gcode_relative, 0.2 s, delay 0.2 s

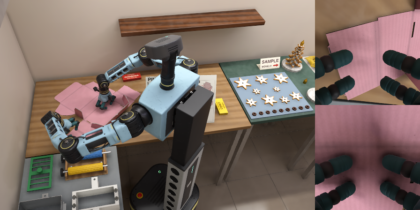R 509 -9 -4, 0 0 -100, 4 -100 0, 30, tips 18 -23 109, 19 23 109, -19 23 109, -19 -23 109. L 490 281 43, -3 -44 -90, -7 -89 44, 30, tips 19 23 109, 19 -23 109, -19 -23 109, -19 23 109. Base. Camera -461 807 1351, 39 -56 -73, -80 -60 3

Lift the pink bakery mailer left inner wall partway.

T1 G91 G1 X0.0 Y0.0 Z0.0 A0.0 B0.0 C0.0 S38.6
T2 G91 G1 X-0.3 Y0.6 Z-0.2 A0.0 B0.0 C-0.2 S30.7
